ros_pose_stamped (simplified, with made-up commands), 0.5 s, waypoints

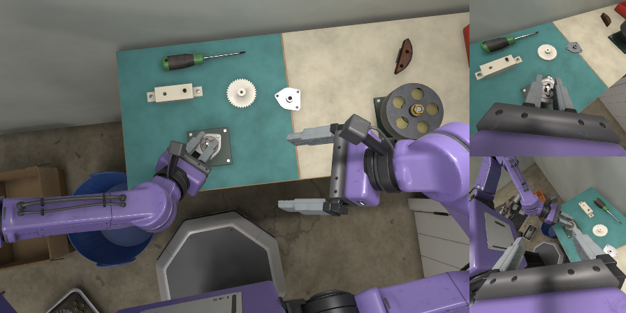R 335 -217 344, 12 76 -64, 92 -34 -22, 94. L 437 -82 95, 55 -53 -65, -69 -72 1, 24. Camera 320 -127 930, 9 -1 -100, -19 -98 -1
right_pose: {position: {x: 0.3347, y: -0.2165, z: 0.3438}, orientation: {x: -0.768, y: -0.481, z: -0.280, w: 0.317}}
right_gripper: {position: 0.0940}
left_pose: {position: {x: 0.4368, y: -0.0816, z: 0.0950}, orientation: {x: 0.843, y: -0.337, z: 0.388, w: 0.159}}
left_gripper: {position: 0.0241}

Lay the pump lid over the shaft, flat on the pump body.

right_pose: {position: {x: 0.4289, y: -0.2538, z: 0.2166}, orientation: {x: -0.759, y: -0.532, z: -0.269, w: 0.263}}
right_gripper: {position: 0.0800}
left_pose: {position: {x: 0.5233, y: -0.0320, z: 0.1167}, orientation: {x: 0.843, y: -0.337, z: 0.389, w: 0.159}}
